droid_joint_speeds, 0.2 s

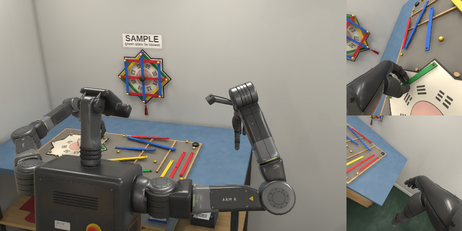R joints 104 81 -29 112 -86 115 -150, 365 -413 277, 0 0 -100, 100 0 0, 96, tips 15 -12 123, 21 106 124, 4 106 125, -13 107 122, -28 104 102. L joints 100 43 -75 56 97 -66 -40, 704 324 35, 8 10 -99, -68 73 2, 10, tips 15 -34 125, 23 -60 126, 6 -59 125, -10 -41 66, -21 -39 59. Torso joints 139. Base. Camera -782 -524 853, 88 26 -39, 28 -96 -3

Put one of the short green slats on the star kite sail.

[0.00, 0.00, 0.00, 0.00, 0.00, 0.00, 0.00, 0.00, 0.000, 0.000, 0.000, 0.000, 0.000, 0.000, 0.000, 0.000, 0.000, 0.000, 0.000, 0.000, 0.000, 0.000, 0.000, 0.00, 0.00, 0.00, 0.00, 0.00, 0.00, 0.00, 0.99, 0.003, -0.013, 0.000, 0.000, 0.017, 0.000, 0.000, 0.014, 0.000, 0.000, 0.000, 0.000, 0.000, 0.000, 0.000, 0.000, 0.000, 0.000, 0.00]
